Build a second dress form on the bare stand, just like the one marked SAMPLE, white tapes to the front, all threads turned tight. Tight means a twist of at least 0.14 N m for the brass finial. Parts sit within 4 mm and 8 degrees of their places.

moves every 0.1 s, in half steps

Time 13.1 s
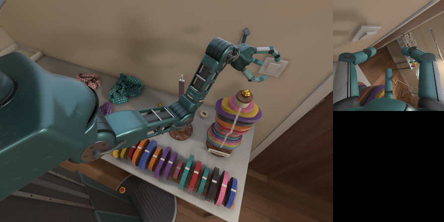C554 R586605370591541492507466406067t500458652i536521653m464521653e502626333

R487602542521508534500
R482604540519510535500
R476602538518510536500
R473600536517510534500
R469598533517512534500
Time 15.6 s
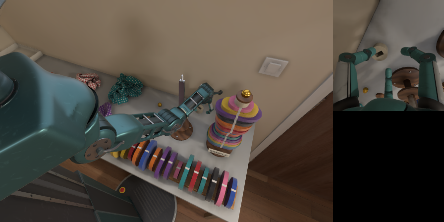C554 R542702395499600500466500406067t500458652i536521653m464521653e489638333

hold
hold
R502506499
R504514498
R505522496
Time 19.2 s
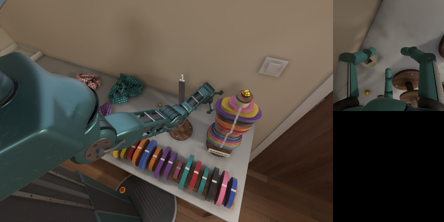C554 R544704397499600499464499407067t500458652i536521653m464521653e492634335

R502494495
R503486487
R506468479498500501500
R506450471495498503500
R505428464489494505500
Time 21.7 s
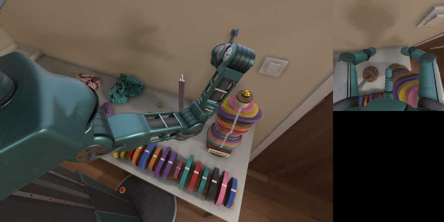C554 R554612379537582545553521418067t500458652i536521653m464521653e511624322

R510418457523486471500
R506420448523486471500
R500426442523488469500
R492438435519492466500
R483454435516494465500
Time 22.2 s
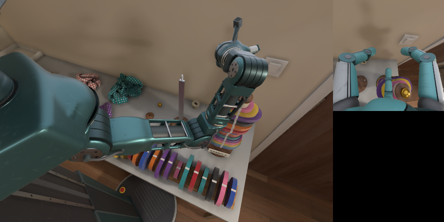C554 R556589366551556565569519430067t500458652i536521653m464521653e516622310

R473474444514492464500
R465490455508490462500
R456502466504490462500
R451510477502490463500
R447514488502488463500
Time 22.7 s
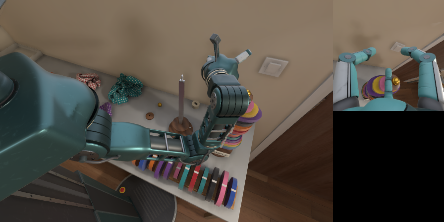C554 R546586355560532573577500437067t500458652i536521653m464521653e511632299

R448516494501488466500
R459512498499490476500
R473508500499494485500
R489504501
hold
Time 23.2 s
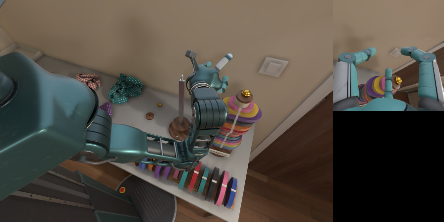C554 R537588354560520577580484442067t500458652i536521653m464521653e505639298

R501500502
hold
B500500501
B501500509
B504500522
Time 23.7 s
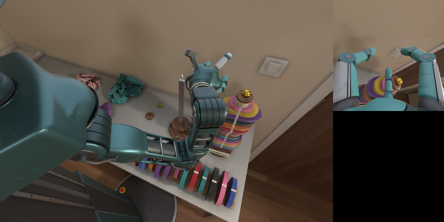C554 R536588356559520578581484443067t500458652i536521653m464521653e505639298

B506500538
R500502504 B508500552
B510501564
R497500504 B512501571
B512501576
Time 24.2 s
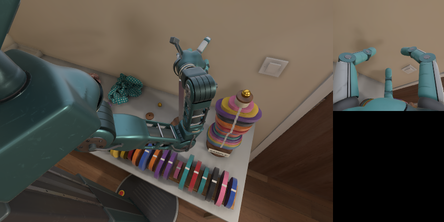C554 R522588380541520589591485461067t500458652i536521653m464521653e503639315

B512501576
R498500501 B512501575
B511501570
B509501561
B508501549
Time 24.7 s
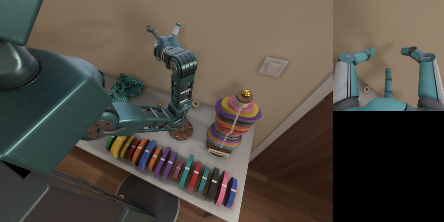C554 R498588403519520596598484484067t500458652i536521653m464521653e496639337

R501498497 B506500535
R503498496 B503500520
hold
R502500495
hold
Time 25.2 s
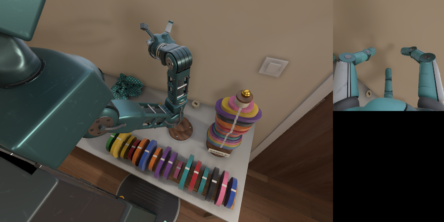C554 R493588407514520597598484489067t500458652i536521653m464521653e493639342

R502500499
hold
hold
hold
hold
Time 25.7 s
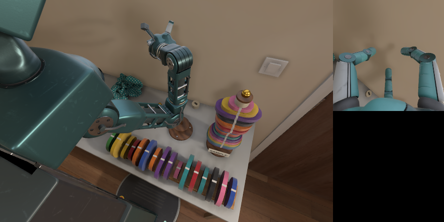C554 R493588407514520597598484489067t500458652i536521653m464521653e493639342

R502500504502502495500
R505502511504504489500
R511506522506506479500
R514508529508510471500
R516508532508512467500
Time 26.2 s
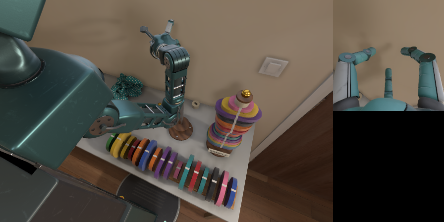C554 R496589411522512597594470483067t500458652i536521653m464521653e490640343

R515510531509512464500
R512512530507510463500
R511514526504510462500
R507516523501508462500
R503516521498508461500
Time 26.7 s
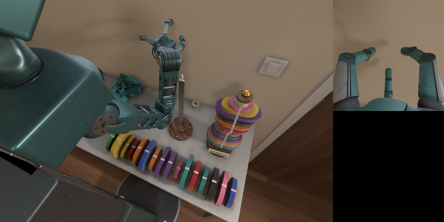C554 R499592418531499595577442474067t500458652i536521653m464521653e482645344

R501518520497506462500
R498518519497506462500
R496522515494504461500
R494522514494504461500
R493522512492502461500
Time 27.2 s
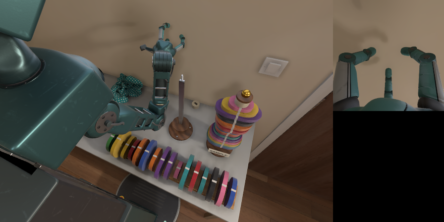C554 R499597423533492594551418475067t500458652i536521653m464521653e475648345

R492524511490502462500
R489526510488502461500
R488526508486500462500
R487526506486498462500
R487528506487498464500
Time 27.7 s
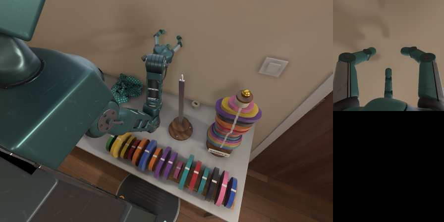C554 R496603425530491595523404484067t500458652i536521653m464521653e468651344

R485530505485498465500
R485528505484498463500
R486530503482496464500
R485530501483496466500
R486530498481496467500
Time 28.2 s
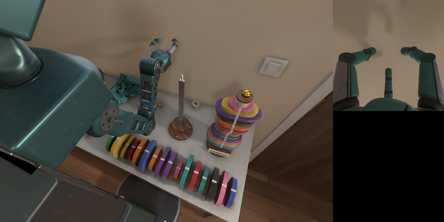C554 R492611426525496597489401499067t500458652i536521653m464521653e462654341

R486530498481494465500
R487532497479494466500
R487534495480494468500
R487532495480494468500
R488530493480494468500
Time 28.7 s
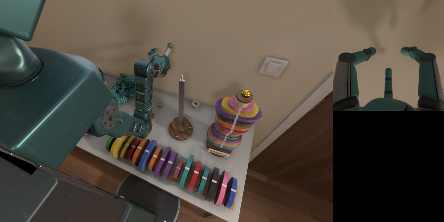C554 R488620425520507598459410515067t500458652i536521653m464521653e458656339

R489532492478492469500
R488532490476492469500
R490532489476492469500
R492532488476492469500
R493532486476492469500
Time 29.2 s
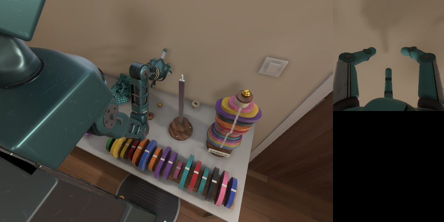C554 R486628422517521596437427527067t500458652i536521653m464521653e454657336

R493530486476492469500
R497528484474492470500
R498528483474492470500
R500528482475492472500
R501528484473490473500
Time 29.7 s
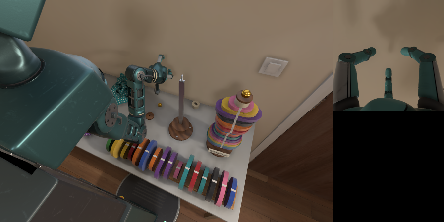C554 R485636418517538591419453535067t500458652i536521653m464521653e452658333

R503526483473490473500
R505526484473490473500
R508528485472490474500
R512528488470490475500
R518532491470488479500
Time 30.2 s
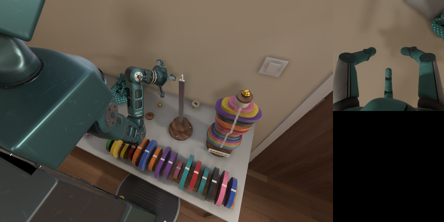C554 R487644413521557579407486535067t500458652i536521653m464521653e450659332

R525538497470488484500
R536550505467488492500
R544562512464490500500
R552574515463492507500
R557580512465496511500
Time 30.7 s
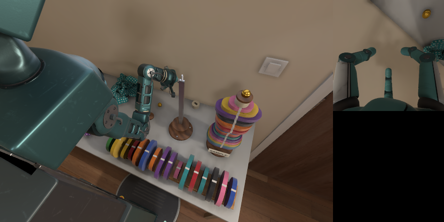C554 R498660415515579560404497528067t500458652i536521653m464521653e455657336

R560586504464498513500
R561586497463496511500
R562586490461494508500
R564586484462492505500
R565584482464488500500
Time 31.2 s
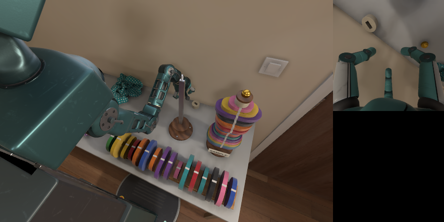C554 R513683412505595532403498523067t500458652i536521653m464521653e464653343

R567580483468482494500
R566572485472478489500
R564564489479476488500
R555552495484476486500
R547540501488476486500
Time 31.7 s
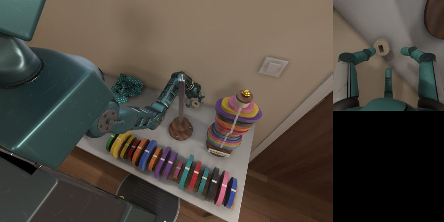C554 R528699408508599513400508505067t500458652i536521653m464521653e470649346

R535528503494480487500
R521516503498486492500
R510508502
hold
hold
hold
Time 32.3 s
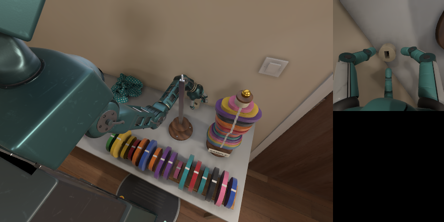C554 R533703409513599511401513495067t500458652i536521653m464521653e472648347

hold
R503504505
R503510510
R504518513500498500500
R504526513
R503530510
